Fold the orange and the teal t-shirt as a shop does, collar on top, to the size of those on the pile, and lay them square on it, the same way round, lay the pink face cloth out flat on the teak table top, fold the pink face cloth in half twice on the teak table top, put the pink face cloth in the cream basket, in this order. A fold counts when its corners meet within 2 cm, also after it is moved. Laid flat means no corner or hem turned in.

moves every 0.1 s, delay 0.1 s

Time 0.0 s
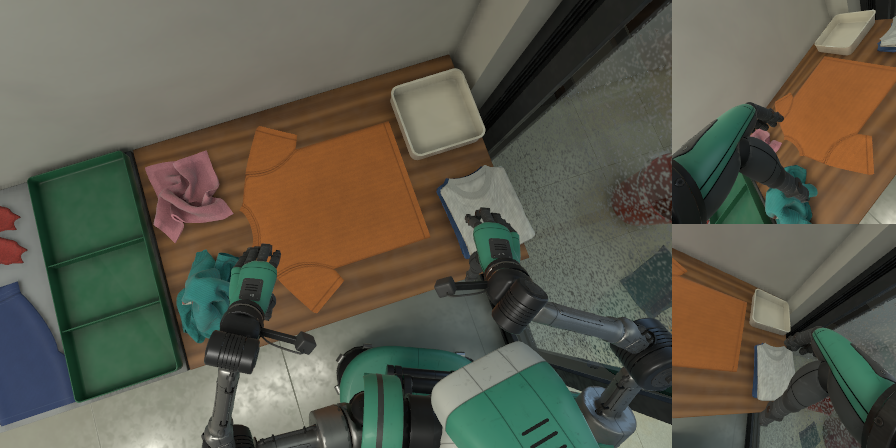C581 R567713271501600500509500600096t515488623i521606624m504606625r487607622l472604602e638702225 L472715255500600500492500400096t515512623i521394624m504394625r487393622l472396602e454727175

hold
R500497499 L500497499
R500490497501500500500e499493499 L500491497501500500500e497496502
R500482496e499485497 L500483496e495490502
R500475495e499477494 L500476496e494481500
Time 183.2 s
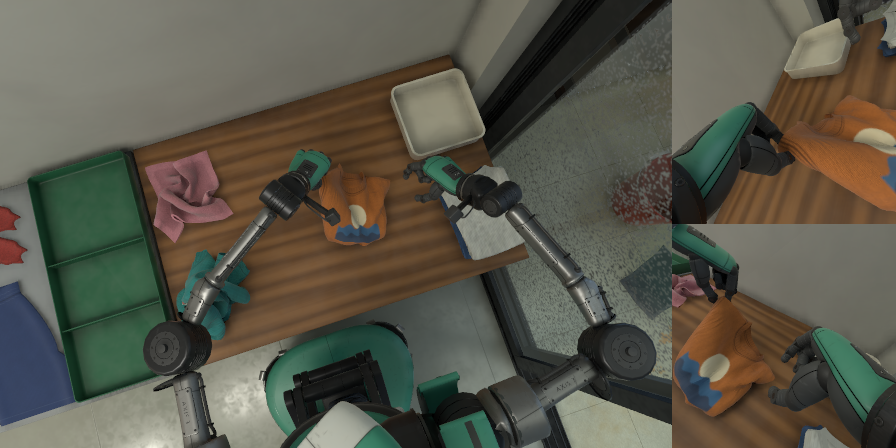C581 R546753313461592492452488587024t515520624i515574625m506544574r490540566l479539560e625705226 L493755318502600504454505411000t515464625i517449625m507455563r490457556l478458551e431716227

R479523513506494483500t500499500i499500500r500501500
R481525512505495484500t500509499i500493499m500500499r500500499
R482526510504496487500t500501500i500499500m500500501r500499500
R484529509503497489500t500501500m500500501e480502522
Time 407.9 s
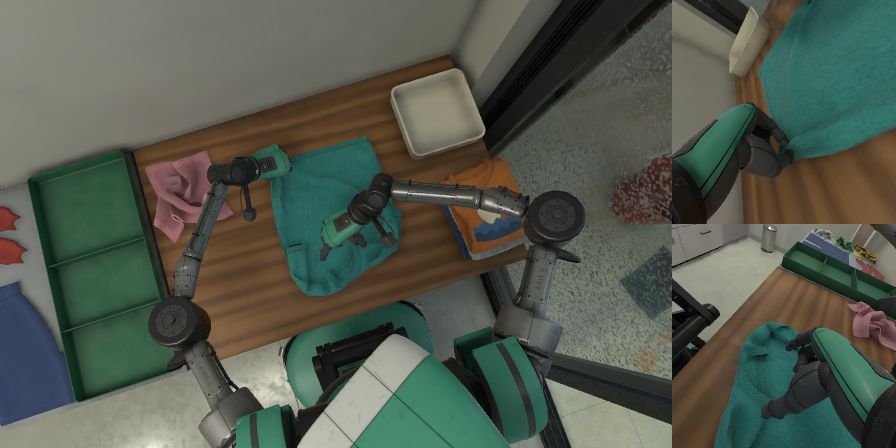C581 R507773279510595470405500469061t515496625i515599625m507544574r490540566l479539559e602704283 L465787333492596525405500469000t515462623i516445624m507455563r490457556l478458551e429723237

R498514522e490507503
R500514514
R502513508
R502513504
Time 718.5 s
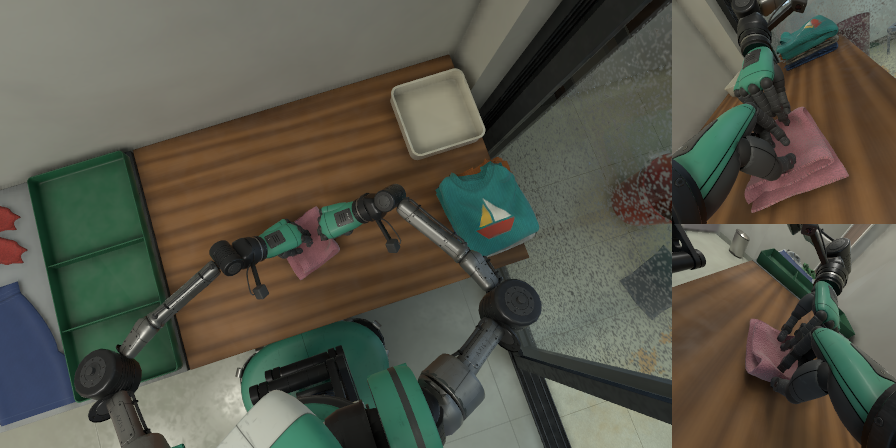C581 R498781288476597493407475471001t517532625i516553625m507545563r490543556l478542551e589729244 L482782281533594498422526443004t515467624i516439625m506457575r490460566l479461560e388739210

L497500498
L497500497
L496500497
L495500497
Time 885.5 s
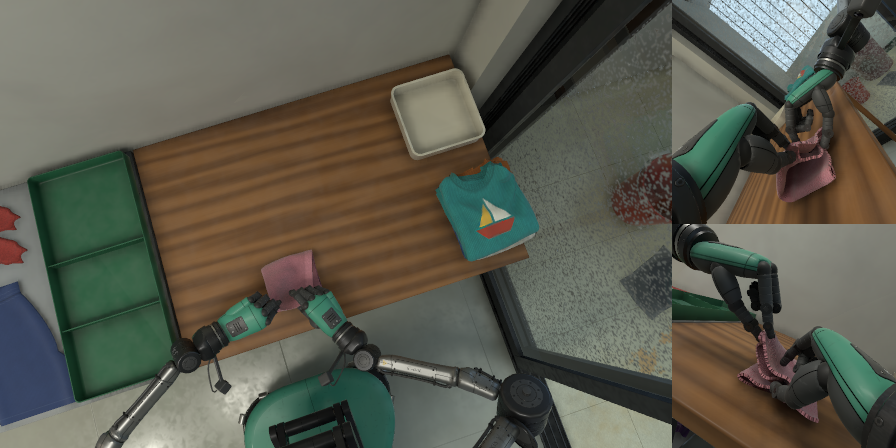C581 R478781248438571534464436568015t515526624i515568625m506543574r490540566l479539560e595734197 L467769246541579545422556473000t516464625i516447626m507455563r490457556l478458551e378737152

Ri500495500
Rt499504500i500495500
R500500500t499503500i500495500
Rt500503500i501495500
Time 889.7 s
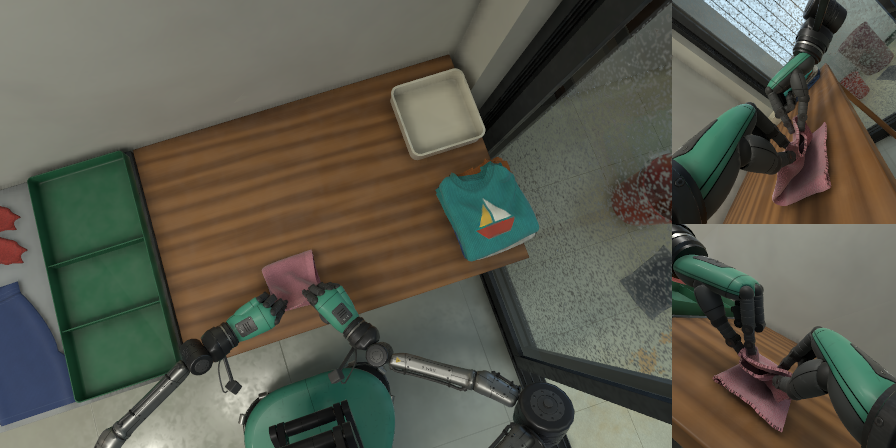C581 R486773251444576534458439567000t515536625i516553626m506545564r490542557l478541552e600726194 L470772246538581545421554470000t516464625i516447626m507455563r490457556l478458551e379733156

R499505498 L498506498
R498506498500501499500 L498507498499500501500
R498507497500501499500 L498508497
R498507498 L498508497499500500500
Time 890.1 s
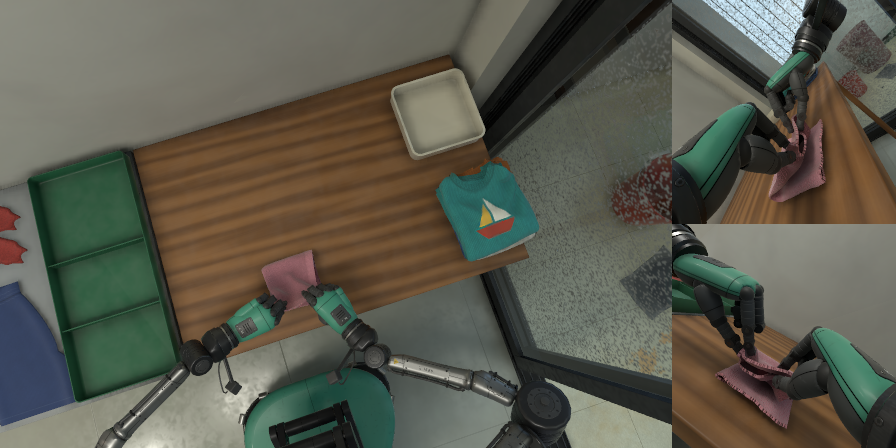C581 R485775250445576536458439567000t515536625i516553626m506545564r490542557l478541552e600727195 L470774245537582545420552470000t516464625i516447626m507455563r490457556l478458551e378734155

R499506498500501500500 L498507497499500500500
R499504498500501500500 L499505498
hold
L500501500
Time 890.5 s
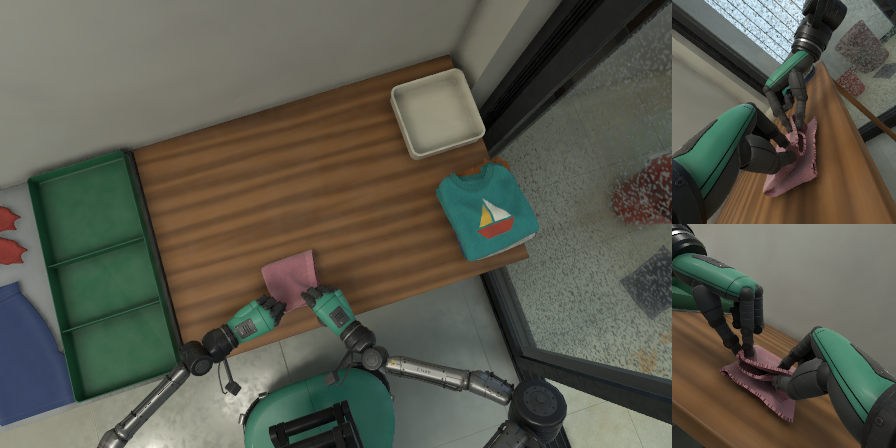C581 R485778250446576536459438567000t515536625i516553626m506545564r490542557l478541552e599729195 L469777244537582544420552470000t516464625i516447626m507455563r490457556l478458551e379735154

hold
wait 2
R501499498t501509497i502492497m500500501
R502498496t500499499i500503500m500499504r500500503l500500502
R503497495t500487500i499516500m500498508r500499504l501498505
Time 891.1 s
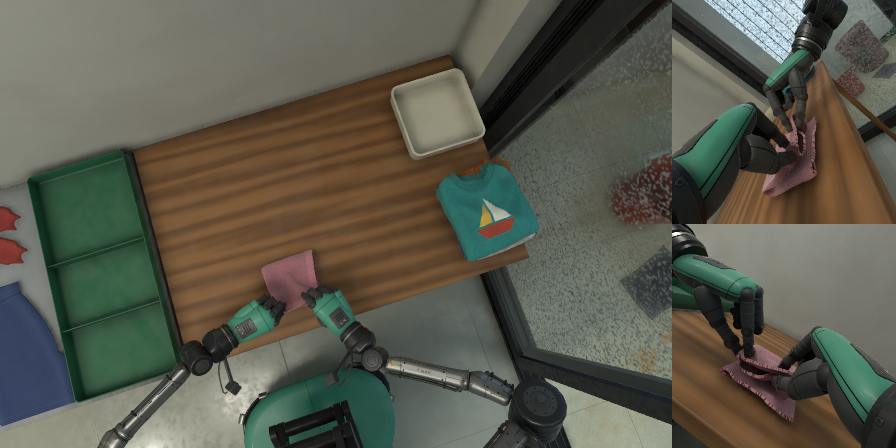C581 R485777249446576537459438567000t515536625i517554626m506545565r490542558l478541552e599729195 L469777245537582544420552470000t516464625i516447626m507455563r490457556l478458551e379735154

R503497495t500484500i498520499m500499508r500498507l500499504
R503497495t500485500i499518499
R503497495t500493499i499509499r500500504l500500502
R503497495i500502500m500500501r500500502
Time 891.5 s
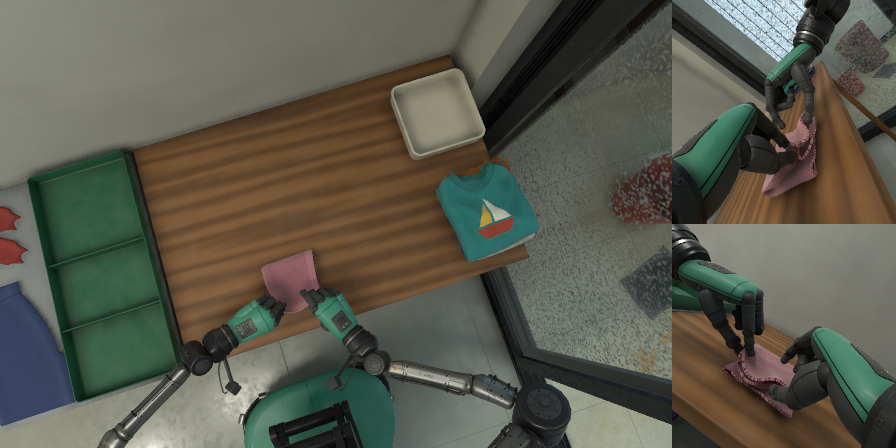C581 R486776247446576537459438567023t515520625i515574625m506543573r490540565l478540557e600727194 L469777245537582544420552470000t516464625i516447626m507455563r490457556l478458551e379735154

R503497494l500500502
R503497495l500500501
R503497495
R503497495l501499501
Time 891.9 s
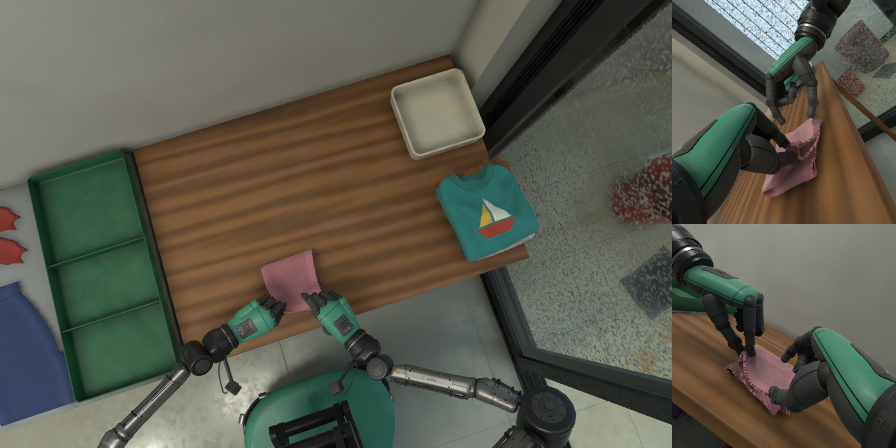C581 R487775245446576537459438567025t515519624i515574625m506543574r490540566l478540559e601726193 L469777245537582544420552470000t516464625i516447626m507455563r490457556l478458551e379735154

R503497494
R503497495
R503497495
R503498495
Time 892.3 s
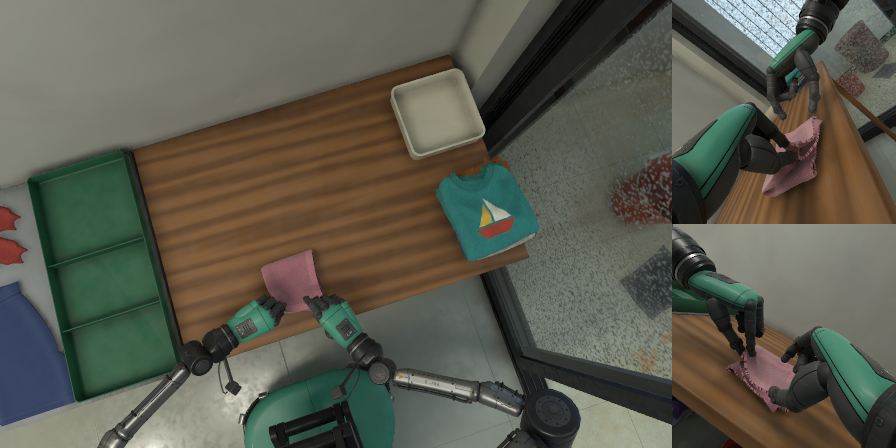C581 R489774243446576537459438567025t515519624i515574625m506543574r490540566l479539560e603724191 L469777245537582544420552470000t516464625i516447626m507455563r490457556l478458551e379735154

R503498495
hold
hold
hold
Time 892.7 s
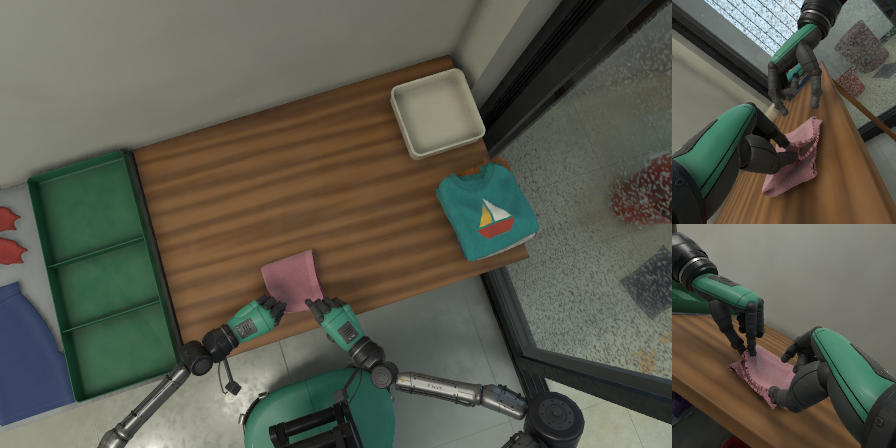C581 R489774242446576537459438567025t515519624i515574625m506543574r490540566l479539560e604723190 L469777245537582544420552470000t516464625i516447626m507455563r490457556l478458551e379735154

L499502500500501499500
L499503499499502497500
R500499499 L498505499499503495500
L497506499500503494500
L496507499500503494500
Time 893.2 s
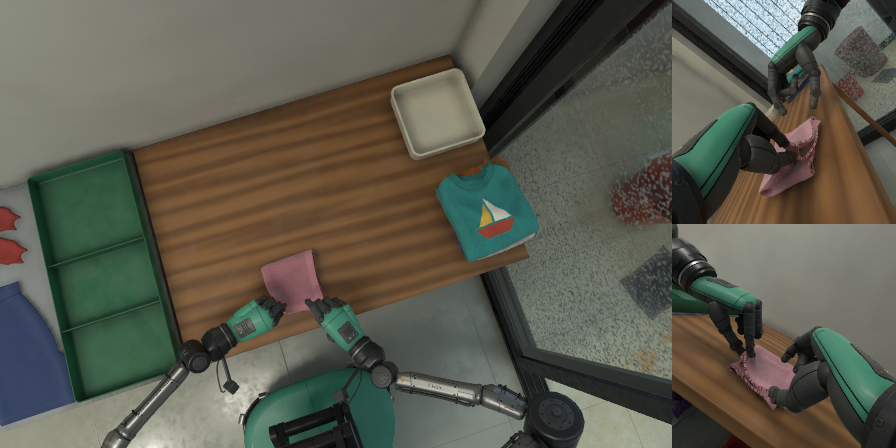C581 R489774242446576536459439567025t515519624i515574625m506543574r490540566l479539560e604723190 L469778244541581542421554471000t516464625i516447626m507455563r490457556l478458551e380740152

L496506499499503493500
L495505499499503493500
L494505498499503493500
L495503498500503494500
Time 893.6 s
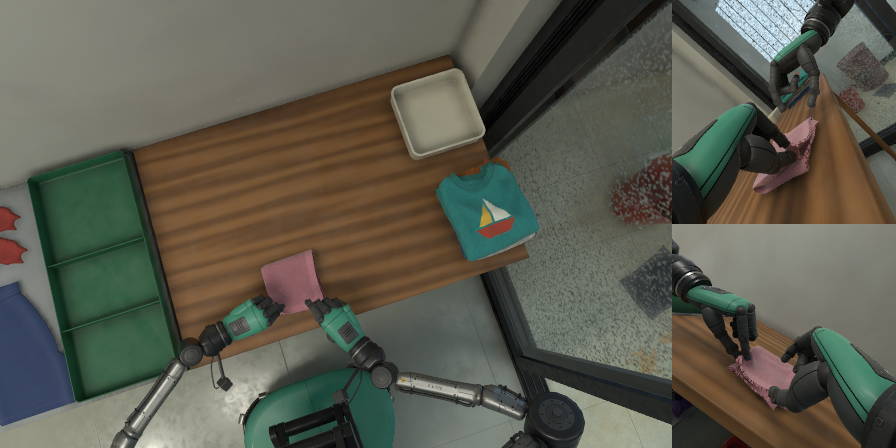C581 R489774241446576537459439567025t515519624i515574625m506543574r490540566l479539560e604723190 L467781244550577539426561474000t516464625i516446626m507455563r490457556l478458551e383747149

L496502499500502496500
L498502500500501498500
hold
hold
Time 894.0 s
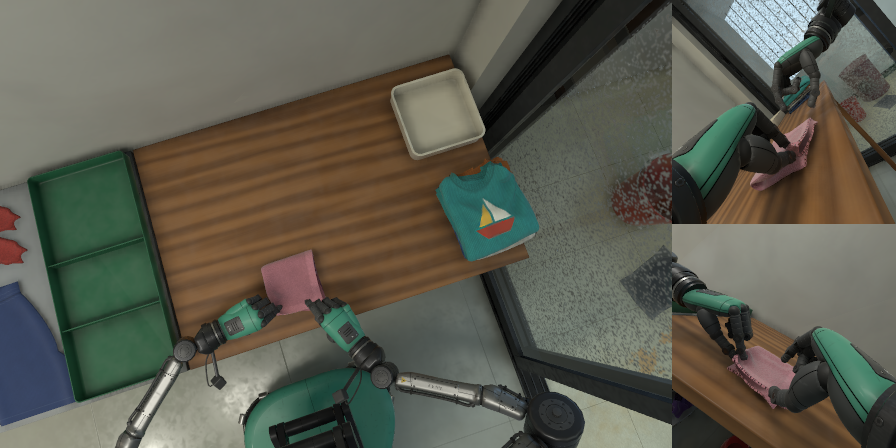C581 R489774241446576537459439567025t515519624i515574625m506543574r490540566l479539560e604723190 L466781243556574538429566476000t516464625i516446626m507455563r490457556l478458551e385751147

hold
R500500500 L499500499
L498500498500501500500
L496500498
L495501498500501500500
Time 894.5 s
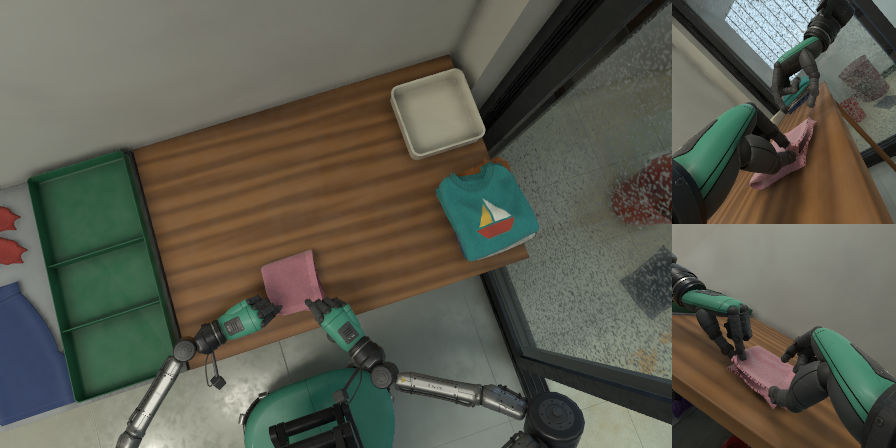C581 R490774242446576537459438567025t515519624i515574625m506543574r490540566l479539560e604723190 L466782243556574537429566476000t516464625i516446626m507455563r490457556l478458551e385751147

L496501498500501500500
L497500499
hold
L499500500
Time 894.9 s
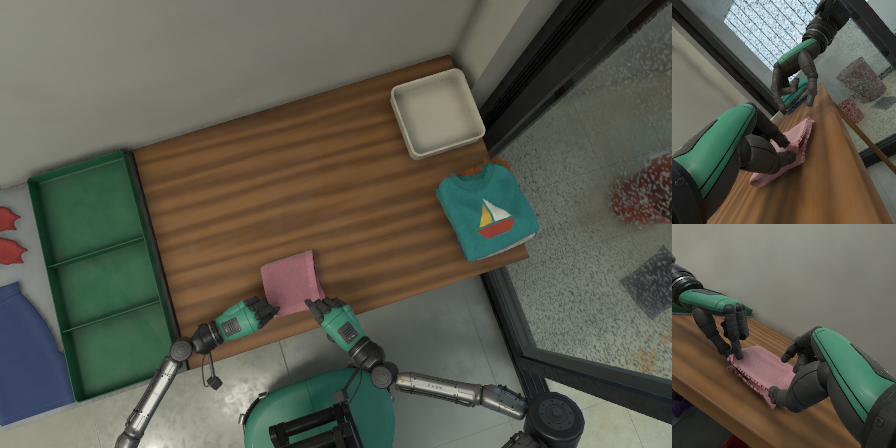C581 R489774241446576537459439567025t515519624i515574625m506543574r490540566l479539560e604723190 L464782242556574537428566477000t516464625i516446626m507455563r490457556l478458551e385751146

hold
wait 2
R501499497501501499500t500501501i500498500 L499499499t500488496i502511496m500500501l500500501
R502500495t500505500i500494499m500501499r500501498l500500499 L498499499t500496498i501502499m500501505r500502504e496496500
R503500493502502500500t500501500i500499500m500501500r500501500l500501500 L496499498500500501500t500505499i499490500m500501509r500503508l501501504e495495500
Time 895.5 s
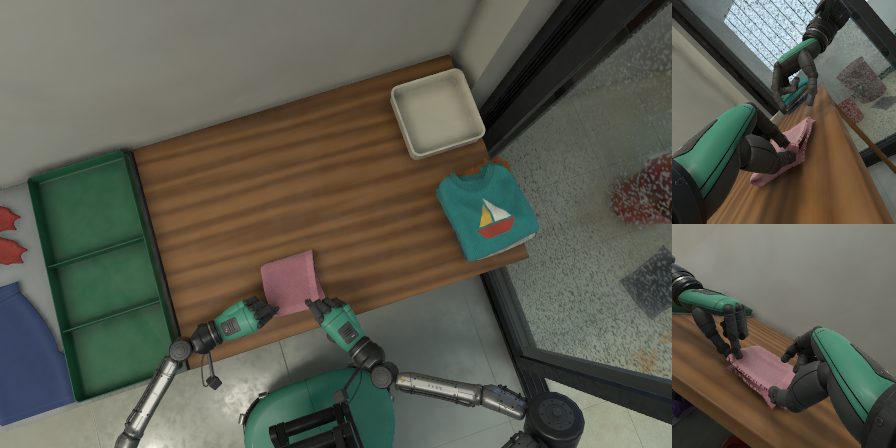C581 R490774241446576537459438567024t515519624i515574625m506543574r490540566l479539560e604723190 L464782242556574537428566477000t516464625i516446626m507455563r490457556l478458551e385751146

R503500492502502500500l500500501 L496499498t499507499i498488500m499499508r500502506l501502505
R502500490502502500500t500499500m500500501r500500501l500500501 L496499498499500501500t499508499i498487498m499500506
R502501490502502499500 L496498499t499505500i499493499m500500502r500500502
R503502491502502499500 L496497499499499501500t500502500i500498500m500501501r500500502l500500502
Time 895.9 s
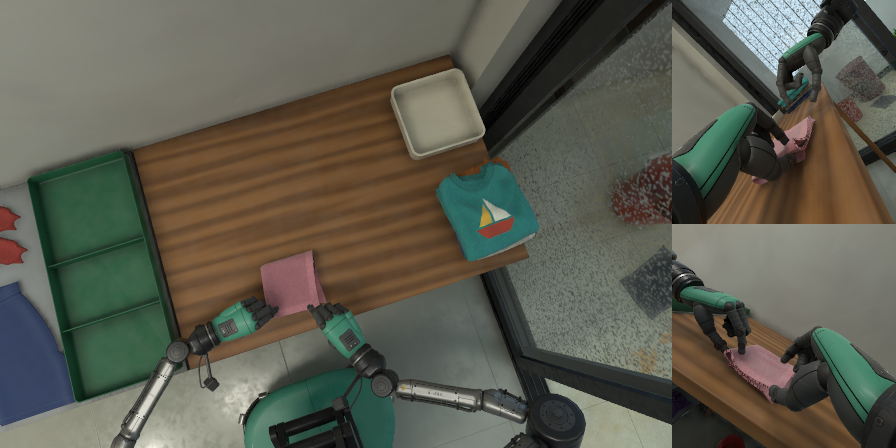C581 R491774238448575540461437567023t515521624i515573625m506544574r490541566l479539560e604723189 L462782242555575536428565477009t515470624i515436626m506455572r490460563l479460556e383750146

R503502490502503499500 L496497499500499502500m500501501r500500502
R503503490502503500500 L497496498r500500502l500500502
R502503490503503500500 L497496498500500501500t500499500
R502503491503503499500 L498495499499500501500
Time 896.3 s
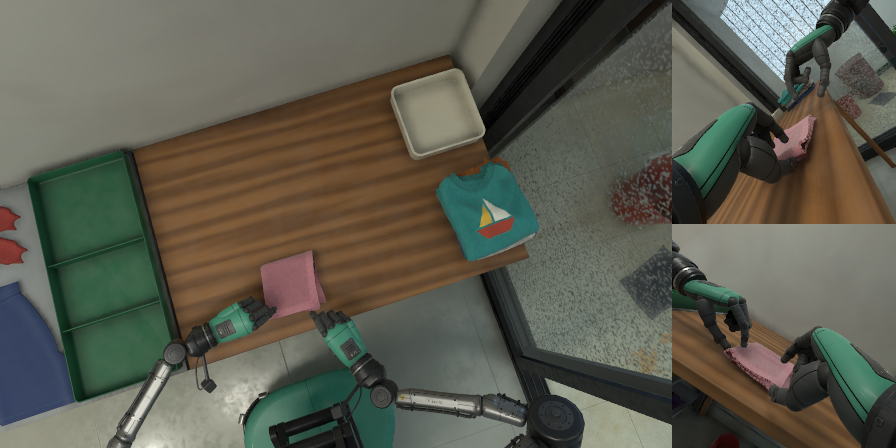C581 R492775235450574544463435566023t515521624i515573625m506544574r490541566l479539560e604724188 L461781241554576537427563476012t515472624i515434626m506457574r490460565l478460558e382748145

R502503491503503499500 L499495500499500502500l500501501
R503506491504504499500e497506502 L500492501497501505500
R503507492505505500500 L501490501495501508500
R502509493506505500500 L502487503493502510500l501500500
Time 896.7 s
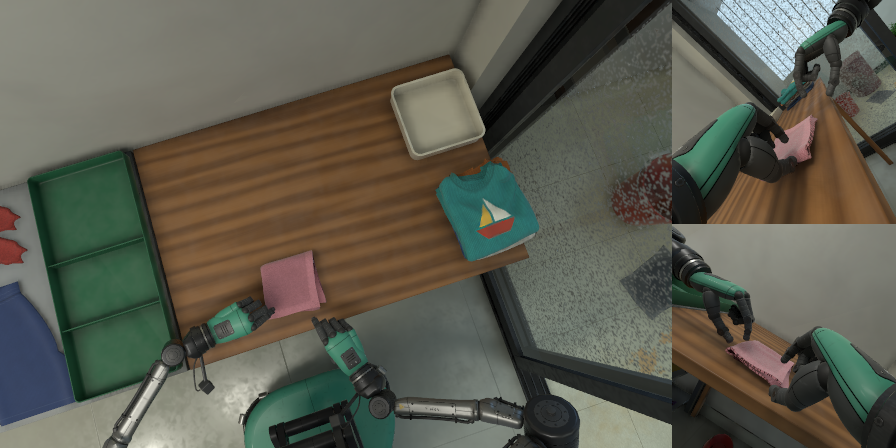C581 R493776231453573550465433565023t515521624i515573625m506544574r490541566l479539560e604726188 L460779241551579535424560475011t515472624i515434626m506457574r490460566l478461559e380745146

R502512493506505500500 L502488503492502510500
R501512494506504499500 L502488505492503510500
R501511495505504499500 L503491505492502511500
R501509496503503500500 L505495506493502511500
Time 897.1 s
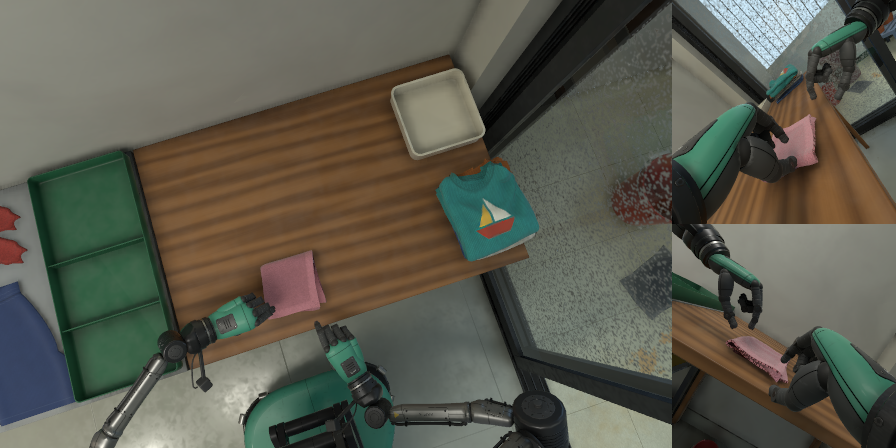C581 R494780229457568559469427561023t515521624i515573625m506544574r490541566l479539560e601732189 L460775242540588525416547471011t515472624i515434626m506457574r490460566l479461559e378736153

R502508497 L506498507494501511500
R501506498501500500500 L510500509494501510500e510482524
R501506498 L512500510494501510500
R501506499 L514500511494501509500
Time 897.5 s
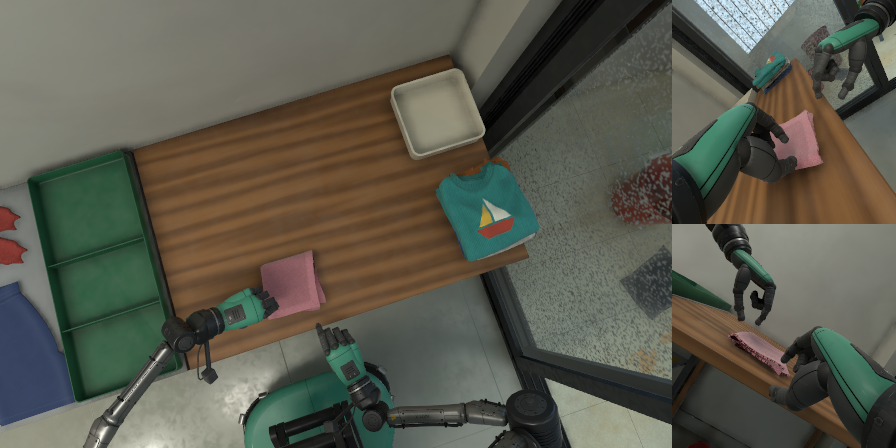C581 R495784228459566562470426560023t515521624i515573625m506544574r490541566l479539560e600736189 L462774245527595516410531469011t515472624i515434626m506457574r490460566l479461559e381728162

R501505499 L515501512495500509500
R500504499 L515502512495500508500
R500504499 L515502512496500508500
R500504500 L515503511496501507500
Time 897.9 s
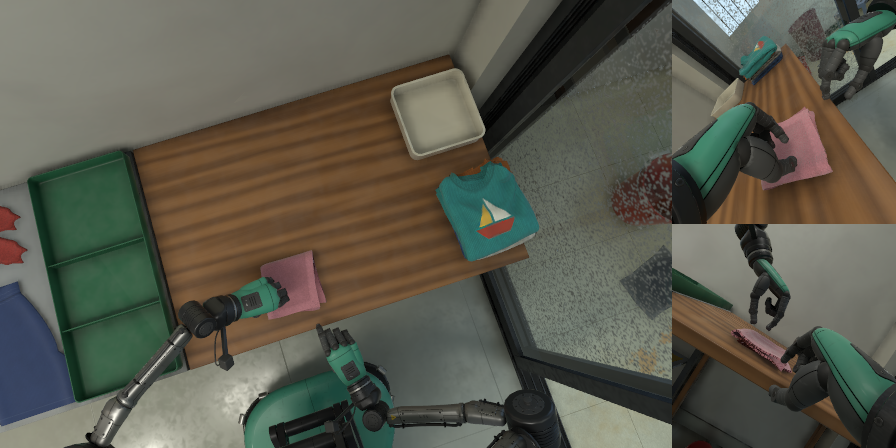C581 R495786227459566562470425560023t515521624i515573625m506544574r490541566l479539560e599737188 L468774249515599508407517468011t515472624i515434626m506457574r490460566l479461559e388723172

R501503500 L515502510497501506500
R500502499 L513503509497500505500
R500501499 L511502508498500505500
L507502505
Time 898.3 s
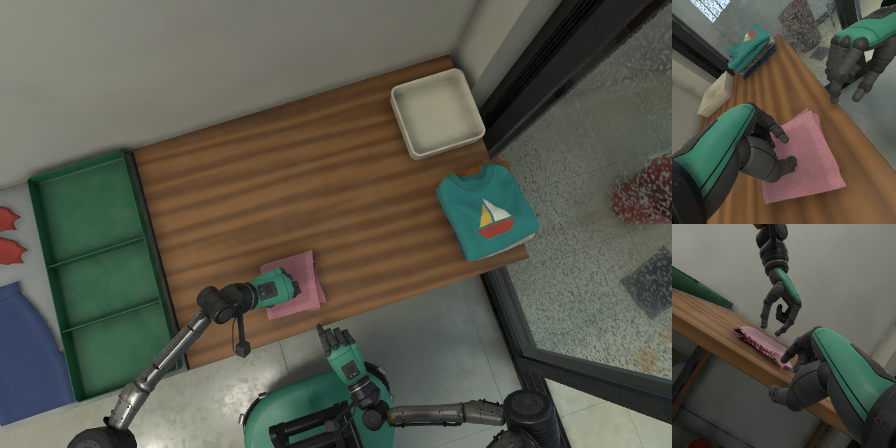C581 R495787227459566562470426560023t515521624i515573625m506544574r490541566l479539560e599737188 L473776253506600503406507468011t515472624i515434626m506457574r490460566l479461559e397721179

hold
L500500500500500500500
hold
hold
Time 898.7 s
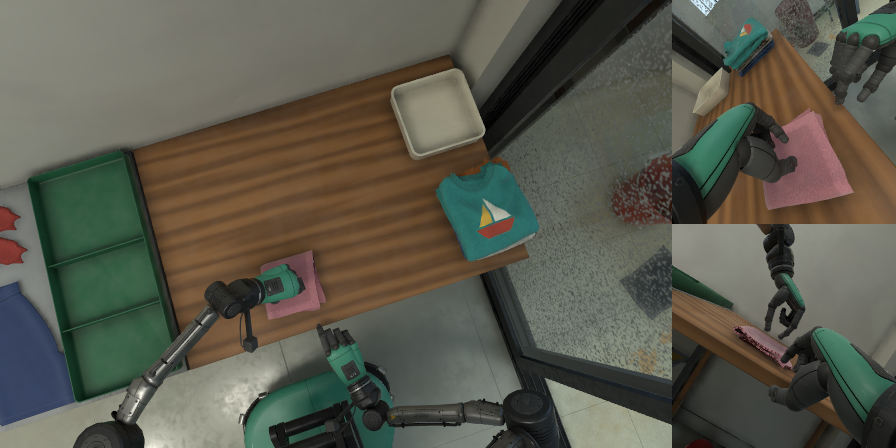C581 R495787227459566562470426560023t515521624i515573625m506544574r490541566l479539560e599737188 L475776254503600502405504468011t515472624i515434626m506457574r490460566l479461559e400721181

L498502502
L496505504499500501500
L494509505
L494510505499500502500
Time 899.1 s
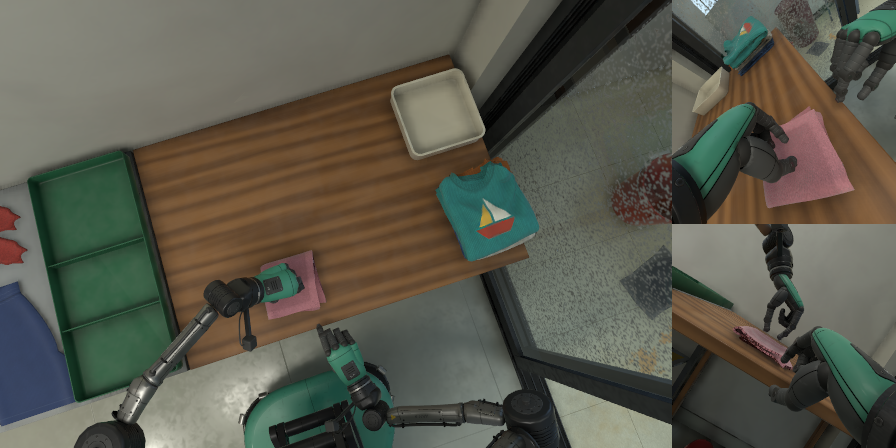C581 R495787227459566562470426560023t515521624i515573625m506544574r490541566l479539560e599737188 L474777255503600501405503468011t515472624i515434626m506457574r490460566l479461559e400721182

L496511503
L498510502
L499509501e501501501
L500507500
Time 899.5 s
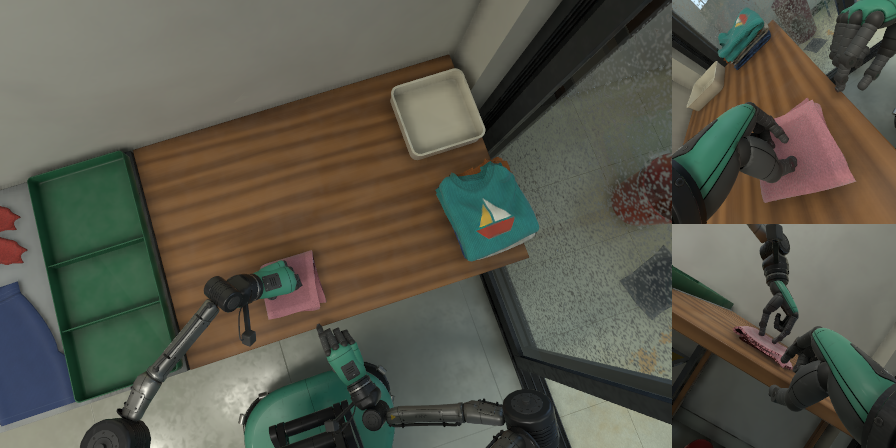C581 R495787227459566562470426560023t515521624i515573625m506544574r490541566l479539560e599737188 L472781257501600500405501468011t515472624i515434626m506457574r490460566l479461559e402723182

L500504500
hold
hold
hold
